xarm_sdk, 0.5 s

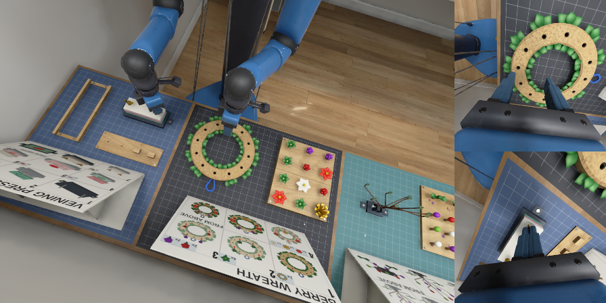R 446 -61 73, 0 0 -100, 55 83 0, 3. L 368 193 98, 0 0 -100, 98 22 0, 60. Base. Camera 693 300 758, -33 -9 -94, -50 86 9
right.set_servo_cartesian([446.1, -60.6, 73.0, 179.9, -0.1, 146.5])
right.set_gripper_position(29)
left.set_servo_cartesian([367.6, 193.1, 98.2, 179.9, 0.2, 102.7])
left.set_gripper_position(540)
base.move(0.0, 0.0, 0.0)

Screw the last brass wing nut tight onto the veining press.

right.set_servo_cartesian([446.3, -60.5, 72.7, 180.0, -0.3, 103.7])
right.set_gripper_position(36)
left.set_servo_cartesian([367.7, 193.1, 98.1, 179.9, 0.2, 102.7])
base.move(0.1, -0.1, 0.0)
